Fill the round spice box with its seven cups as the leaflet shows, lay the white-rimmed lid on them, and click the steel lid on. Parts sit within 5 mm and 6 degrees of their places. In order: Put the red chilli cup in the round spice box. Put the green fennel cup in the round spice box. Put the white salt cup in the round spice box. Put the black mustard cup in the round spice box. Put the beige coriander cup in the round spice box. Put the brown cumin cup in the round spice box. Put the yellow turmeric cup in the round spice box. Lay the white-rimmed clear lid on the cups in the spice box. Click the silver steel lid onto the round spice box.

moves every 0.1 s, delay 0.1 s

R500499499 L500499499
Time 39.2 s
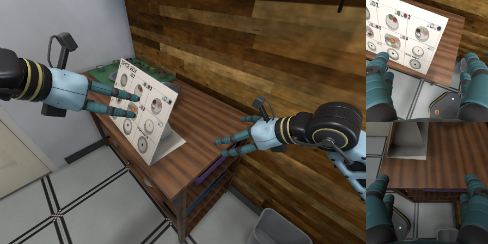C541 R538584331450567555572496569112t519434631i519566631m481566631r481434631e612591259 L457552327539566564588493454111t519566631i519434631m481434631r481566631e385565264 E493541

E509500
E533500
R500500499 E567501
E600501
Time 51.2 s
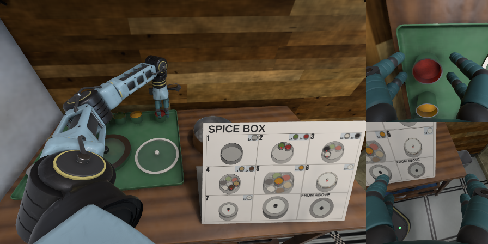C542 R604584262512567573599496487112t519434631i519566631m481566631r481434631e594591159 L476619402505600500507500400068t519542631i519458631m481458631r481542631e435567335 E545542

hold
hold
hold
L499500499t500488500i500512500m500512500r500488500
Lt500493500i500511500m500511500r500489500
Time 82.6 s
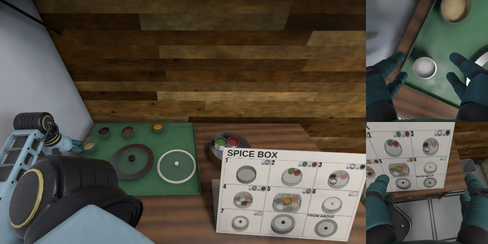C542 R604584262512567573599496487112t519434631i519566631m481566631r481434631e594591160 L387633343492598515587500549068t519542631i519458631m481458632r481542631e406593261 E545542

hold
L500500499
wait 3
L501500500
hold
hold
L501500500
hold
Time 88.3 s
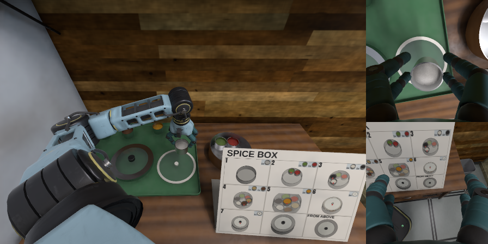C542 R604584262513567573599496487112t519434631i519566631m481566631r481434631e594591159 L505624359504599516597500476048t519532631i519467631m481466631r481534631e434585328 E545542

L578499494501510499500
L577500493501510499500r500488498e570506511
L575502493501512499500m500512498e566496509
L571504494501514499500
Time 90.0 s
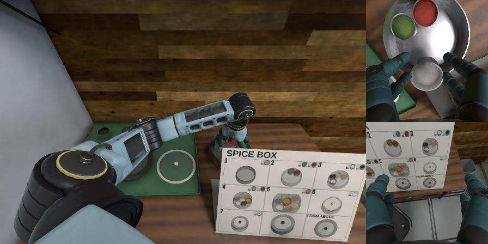C542 R603584262512567573599496487112t519434631i519566631m481566631r481434631e593591159 L548628356509598515586501449048t519532631i519467631m481466631r481534631e470589331 E545542

L498530499m500516497
L498530498500500499500
L498530498
L499527499
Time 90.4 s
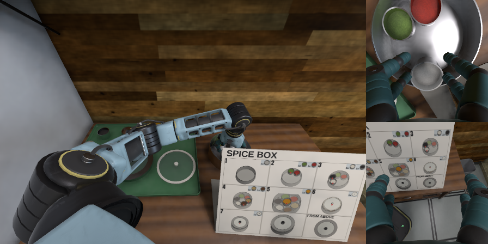C542 R603584262512567573599496487112t519434631i519566631m481566631r481434631e593591159 L548638356509598515586500449048t519532631i519467631m481466631r481534631e469592330 E545542

L499522499r500483497
L499514499m500517497
hold
hold
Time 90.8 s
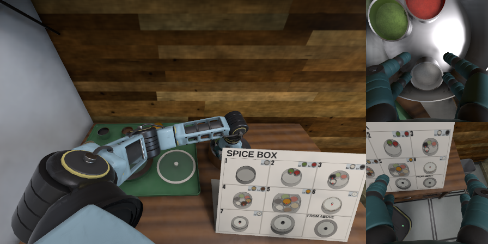C542 R603584262512567573599496487112t519434631i519566631m481566631r481434631e593591159 L548645355509598515586500449048t519532631i519467631m481466631r481534631e468593329 E545542

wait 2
Lr500482497
Lm500518496
L498499500
Lr500482496
Lm500518496
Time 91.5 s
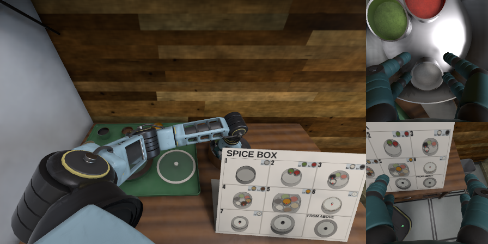C542 R603584262512567573599496487112t519434631i519566631m481566631r481434631e593591159 L548646356509598515586500449048t519532631i519467631m481466631r481534631e468593329 E545542

Lr500481496
hold
Lm500519496
Lt500507500i500494499m500513497r500487497
L499500499i500493500m500511498r500489498
Lm500510498
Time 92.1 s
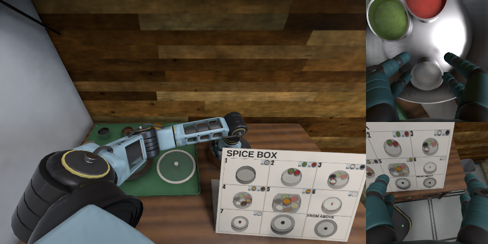C542 R603584262512567573599496487112t519434631i519566631m481566631r481434631e593591159 L548646356509598515586500449057t519537631i519464631m481466631r481534631e468593329 E545542

L499501499m500509498r500490498
Lm500508498r500491498
Lm500507499r500493499
Lm500507499r500494499
Lm500506499r500495499
Lm500505500r500496500
Lm500504500r500496500
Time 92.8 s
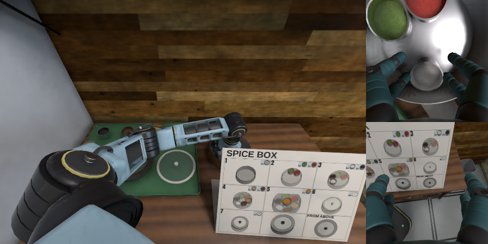C542 R603584262512567573599496487112t519434631i519566631m481566631r481434631e593591159 L548646356509598515586500449062t519539631i519461631m481465630r481535631e468594329 E545542

Lm500503500r500497500
Lm500502500r500498500
Lr500499500
Lm500501500r500499500
Lm500500501r500501500
Lm500499500
Lm500499500r500502500
Lm500498500r500503500
L499499500m500497500
Lr500503500
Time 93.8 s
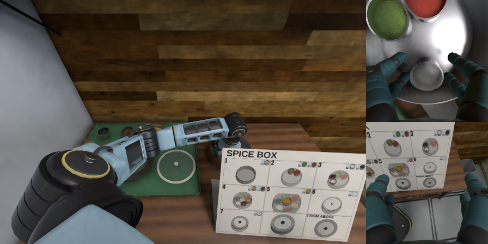C542 R603584262512567573599496487112t519434631i519566631m481566631r481434631e593591159 L548646356509598515586500449062t519539631i519461631m481462631r481538631e468594329 E545542

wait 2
L499485499
L499469499
L496450500500497500500e501489508
L491440502500494500500e501487509
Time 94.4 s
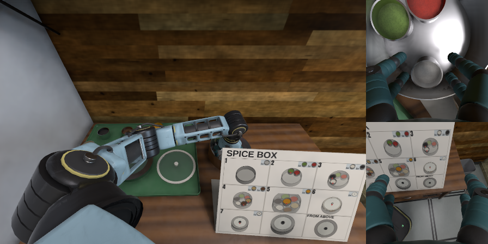C542 R603584262512567573599496487112t519434631i519566631m481566631r481434631e593591159 L548640355509598515586500449062t519539631i519461631m481461631r481539631e468591330 E545542

L480438506500491500500
L467442510500490500500e481478514
L453454514499489501500e465476514
L441467517499489501500
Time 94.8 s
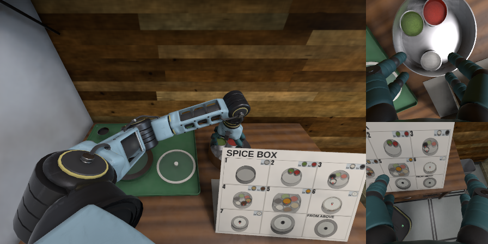C542 R603584262512567573599496487112t519434631i519566631m481566631r481434631e593591159 L541621358508598517591499458062t519539631i519461631m481461631r481539631e462585334 E545542

L434481519499490501500
L431492520499491501500
L430499521499492501500
L433503520500492501500
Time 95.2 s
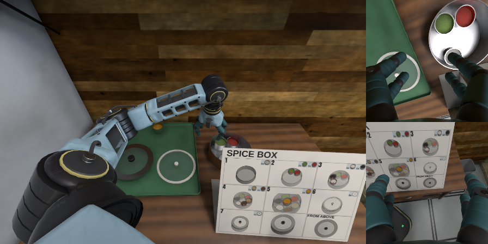C542 R603584262512567573599496487112t519434631i519566631m481566631r481434631e593591159 L521615364506598517595499468062t519539631i519461631m481461631r481539631e443579334 E545542

L444507516500492501500
L459509511500492501500
L477507506
L489504502
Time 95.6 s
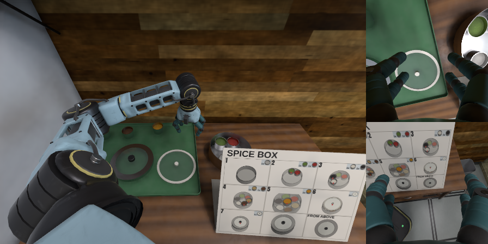C542 R604584262512567573599496487112t519434631i519566631m481566631r481434631e594591159 L504617369505598517597500477062t519539631i519461631m481461631r481539631e430572331 E545542

hold
L498500499500499500500
hold
hold
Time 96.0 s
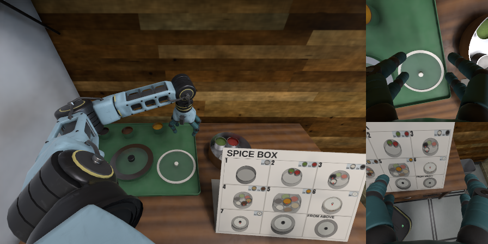C542 R604584262512567573599496487112t519434631i519566631m481566631r481434631e594591159 L502618370504598517598500478062t519539631i519461631m481461631r481539631e429572331 E545542

hold
Le503508499
Le507519497
L500500499e510530494
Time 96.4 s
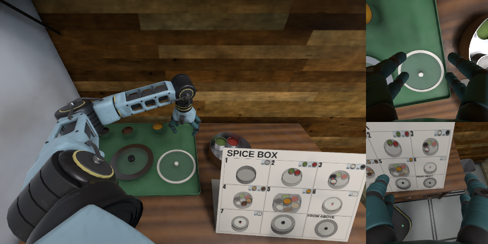C542 R604584262512567573599496487112t519434631i519566631m481566631r481434631e594591159 L502618370504598517598500479062t519539631i519461631m481461631r481539631e429574331 E545542

L500500499e514538491
Le518542488
Le521543486
Le518533489
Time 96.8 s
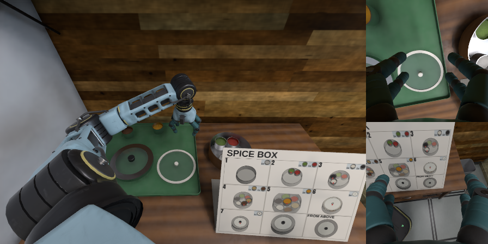C542 R604584262512567573599496487112t519434631i519566631m481566631r481434631e594591159 L502618370505598517598499478062t519539631i519461631m481461631r481540631e434586327 E545542

hold
L499500499
hold
hold
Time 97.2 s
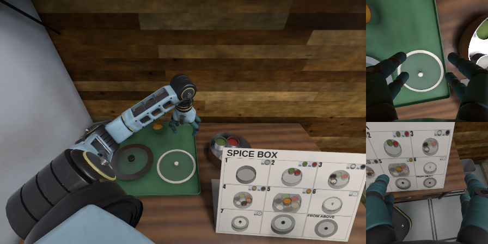C542 R604584262512567573599496487112t519434631i519566631m481566631r481434631e594591159 L502618370504598517598500479062t519539631i519461631m481461631r481540631e437591326 E545542

L497499500t500501500i500499500m500499500
L486500503500498500500t500503500i500497500m500497500r500503500e486489500
L471502507500495500500e470476499
L454504512500491500500r500502500e457467495
L443505516500489500500e454469488
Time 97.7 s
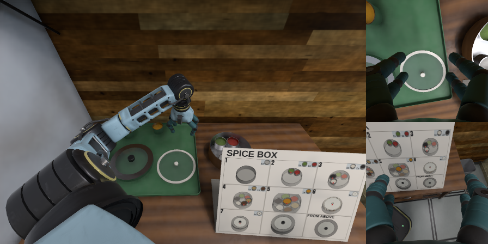C542 R603584262512567573599496487112t519434631i519566631m481566631r481434631e593591159 L496619371503598517598500482066t519542631i519459631m481459631r481542631e428585325 E545542

L436505518500488500500e460480482
L434505519500488500500e469495477
L433506519500487501500e477506475
L432506518500487501500
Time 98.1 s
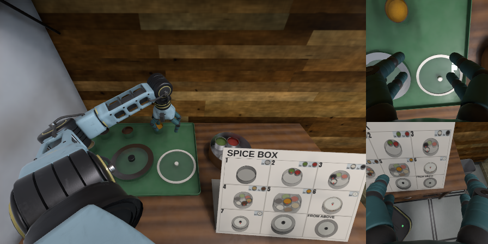C542 R604584262512567573599496487112t519434631i519566631m481566631r481434631e594591159 L476620378502598517600499495067t519542631i519458631m481458631r481542631e417582318 E545542

L431507518500487502500
L430507518500487502500
L430507518500487502500
L431507518500488502500
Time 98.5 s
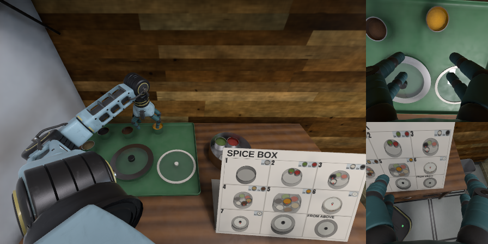C542 R604584262512567573599496487112t519434631i519566631m481566631r481434631e594591159 L454623384500599517600499509067t519542631i519458631m481458631r481542631e413585311 E545542

L431507518501489501500
L432507518501490501500
L432508518501491501500
L432508518500491501500
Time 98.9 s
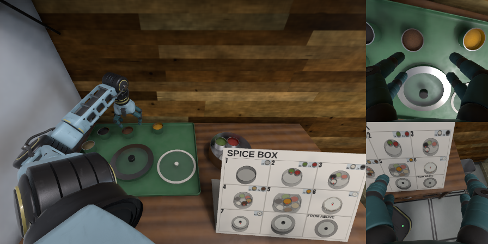C542 R604584262512567573599496487112t519434631i519566631m481566631r481434631e594591159 L432625390498598517598499521067t519542631i519458631m481458631r481542631e411584309 E545542

L432509518500490502500
L432509517500489502500e503490512
L433512516500486502500
L438513515501484501500
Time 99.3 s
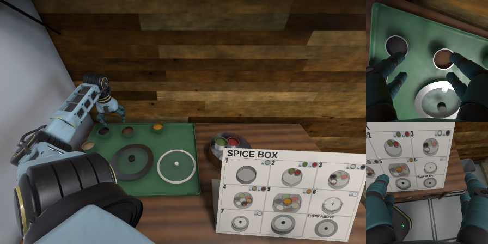C542 R604584262512567573599496487112t519434631i519566631m481566631r481434631e594591159 L410628397495599516595499532067t519542631i519458631m481458631r481542631e412581313 E545542

L453512511501484501500
L469510506501487501500
L485506501500491502500
L494503499
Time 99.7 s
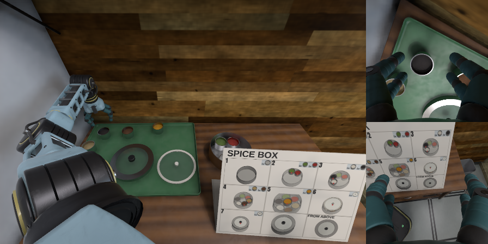C542 R604584262512567573599496487112t519434631i519566631m481566631r481434631e594591159 L395632401493599515588499547067t519542631i519458631m481458631r481542631e414577317 E545542

L498501498500498501500
hold
hold
hold
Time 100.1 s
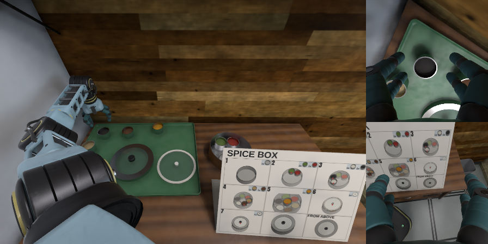C542 R604584262512567573599496487112t519434631i519566631m481566631r481434631e594591159 L394633401491598515587500550067t519542631i519458631m481458631r481542631e414577317 E545542

hold
L501499499
L502498498
hold
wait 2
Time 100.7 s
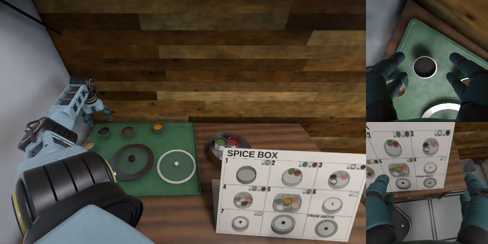C542 R604584262512567573599496487112t519434631i519566631m481566631r481434631e594591159 L395632401491598515587500550067t519542631i519458631m481458631r481542631e414577317 E545542

hold
L499509497
L498518495
L498525494
L498526496
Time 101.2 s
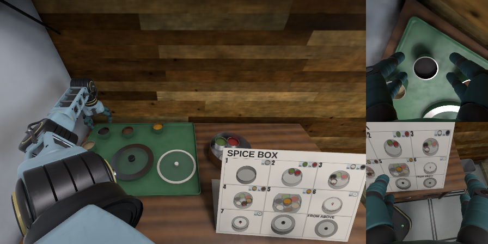C542 R604584262512567573599496487112t519434631i519566631m481566631r481434631e594591159 L394637400491599515587500550067t519542631i519458631m481458631r481542631e414579317 E545542

L499524497
L500520498
L500513498
L500506498
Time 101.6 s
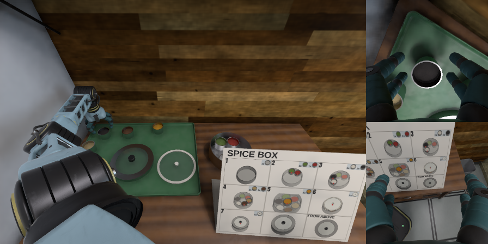C542 R604584262512567573599496487112t519434631i519566631m481566631r481434631e594591159 L394644399491599515587501550067t519542631i519458631m481458631r481542631e416580317 E545542

hold
hold
hold
L500499499t500488500i500511500m500512500r500488500
L500500499
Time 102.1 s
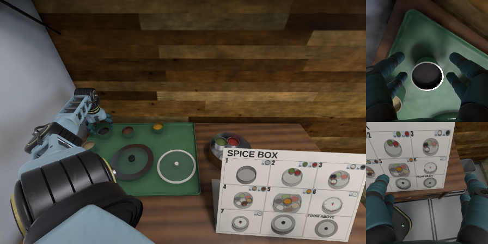C542 R604584262512567573599496487112t519434631i519566631m481566631r481434631e594591159 L394645399491599515587500550064t519540631i519459631m481460631r481540631e416581317 E545542

Lt500494500i500506500m500506500r500494500
Lt500495500i500509499m500510499r500490499
Lt500487497i500522494m500524494r500476494
Lt500477493i500535487m500538487r500462487
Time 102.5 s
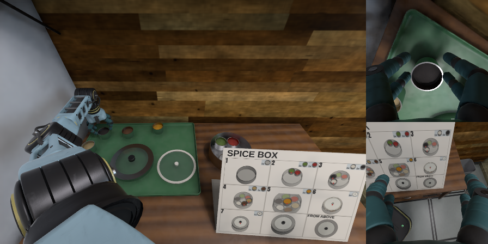C542 R604584262512567573599496487112t519434631i519566631m481566631r481434631e594591159 L394645399491598515587500550039t519528630i519473631m481466631r481534631e416581317 E545542

Lr500462486
Lt500510503i500486504m500504500r500496500
L500491498t500520505i500472508m500502500r500499500
L500477498501499500500t500519505
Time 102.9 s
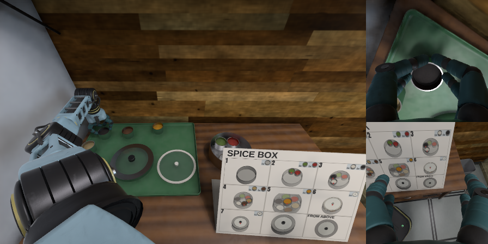C542 R604584262512567573599496487112t519434631i519566631m481566631r481434631e594591159 L394645399491599515587500550026t519524630i519482629m481465631r481535631e416581317 E545542

L504461495501496500500r500497500e489497491
L511448489500491500500i500494501m500504500r500496500e487498487
L522446480500487500500r500495500e487505482
L534454469500484500500m500505500e489513476
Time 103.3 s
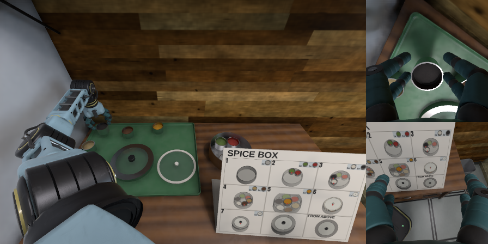C542 R604584262512567573599496487112t519434631i519566631m481566631r481434631e594591159 L397631397490598515583500556049t519532631i519467631m481465631r481535631e412580312 E545542

L544468461499483500500r500494500e492519473
L551482457499482500500m500506499e493518473
L557492458499483499500e493512478
L562497462499483499500m500507499r500493499e492501485
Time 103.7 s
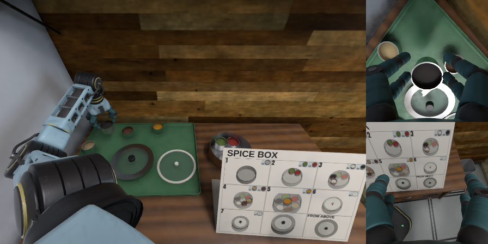C542 R604584262512567573599496487112t519434631i519566631m481566631r481434631e594591160 L412623385487598514571500571049t519533631i519467631m481465631r481535632e409586303 E545542

L566499467499484499500m500507499e491490495
L569500473498484499500e496487506
L571501477498486498500m500508499r500492499e505494515
L571501481499487498500e512498522
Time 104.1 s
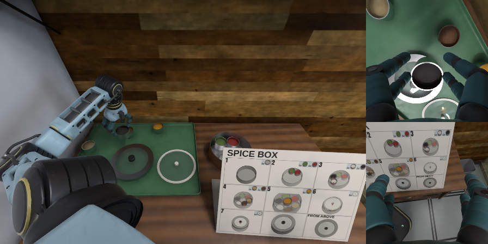C542 R604584262512567573599496487112t519434631i519566631m481566631r481434631e594591160 L434623376484598511557500582049t519533631i519467631m481465631r481535631e407583304 E545542

L572500484499488498500
L573499486499488499500m500509499r500491499
L574499488499489498500
L573499490500490498500r500491498e525474542
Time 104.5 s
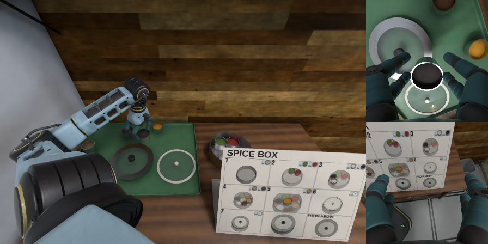C542 R604584262513567573599496487112t519434631i519566631m481566631r481434631e594591159 L458623371483598508546500589049t519533631i519467631m481465631r481535632e413580314 E545542

L570499491500490498500m500510498r500490498e531480540
L566499492500489499500e541501534
L566499494500489499500
L569499495500490498500m500511498r500490498
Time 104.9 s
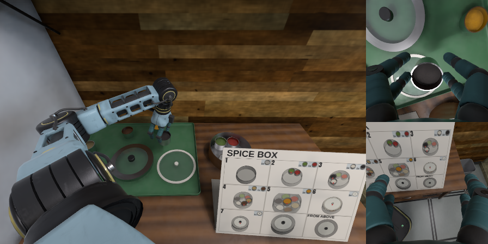C542 R604584262513567573599496487112t519434631i519566631m481566631r481434631e594591159 L480623369482598506535501594049t519533631i519467631m481466631r481534631e424578326 E545542

L573498495500492498500r500489498
L575498494501492499500
L575498493501492499500e569512514
L574500492501491499500m500512499e567503511
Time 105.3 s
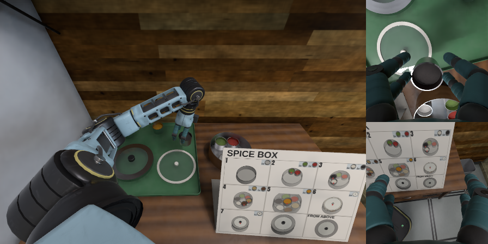C542 R604584262513567573599496487112t519434631i519566631m481566631r481434631e594591159 L503623367483598504525501597049t519533631i519467631m481466631r481534631e447587331 E545542

L572501493501489499500r500488499e567498507
L571504493501487499500e568497502
L563505493501485499500m500512498r500487498e561494499
L546507494501486499500m500513498r500487498e543493499
